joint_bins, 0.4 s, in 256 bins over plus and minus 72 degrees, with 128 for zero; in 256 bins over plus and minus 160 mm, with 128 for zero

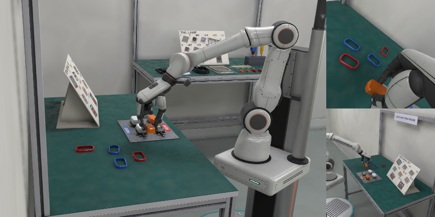R joints 48 -17 132 14 37 -47, 408 -282 885, 1 -1 -100, 89 -45 1, 14, tips 22 42 176, 22 90 178, 9 64 89, -15 60 80, -31 59 73. Torso joints 341. Base. Camera 1451 838 1459, -67 -67 -31, -72 70 4

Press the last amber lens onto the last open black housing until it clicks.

157 126 130 143 143 85 1 128 128 128 128 128 128 128 128 128 128 128 128 128 128 128 128 128 128 128
